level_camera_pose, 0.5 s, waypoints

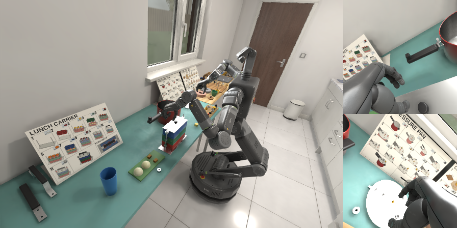R 335 570 1415, 0 100 0, -84 0 54, 32, tips 15 14 124, 15 79 126, 6 43 74, -10 41 66, -22 39 59. L 37 549 864, -1 100 4, 94 2 -35, 34, tips 15 -22 125, 24 -71 125, 7 -71 125, -10 -41 64, -22 -40 58. Base. Camera 764, 4 51 86, 100 -9 0
R584642604500600500416500554032t500500500i500500500m500500500r500500500l500500500 L509637466499600504594502465034t500500500i500500500m500500500r500500500l500500500 B500500500

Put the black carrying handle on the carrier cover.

Rt500499500 L483641460495599513597501526035r500500501l501500501
